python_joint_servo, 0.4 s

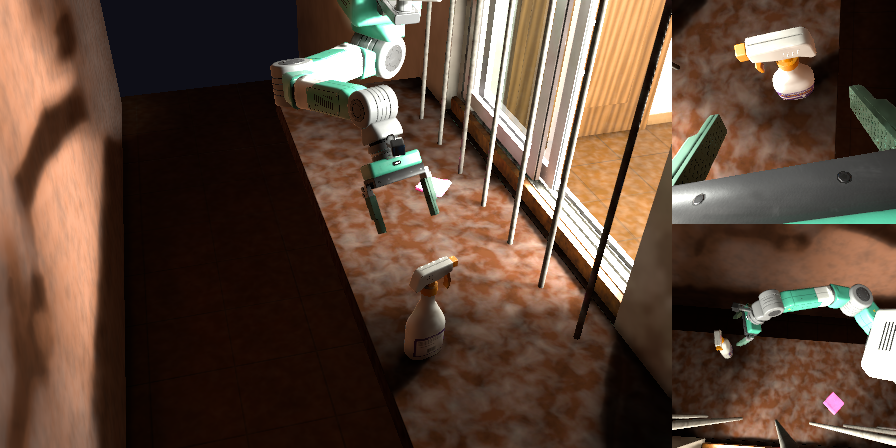R joints 55 97 -77 76 -91 67 8, 685 -140 270, 60 16 -79, 25 -97 0, 110. Torso joints 284. Camera 1715 -528 1086, -78 19 -60, 24 97 -1
arm.servo_j([0.964, 1.699, -1.338, 1.333, -1.589, 1.166, 0.144])
arm.gripper.move(0.110)
torso.move(0.284)

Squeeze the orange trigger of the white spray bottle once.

finish()
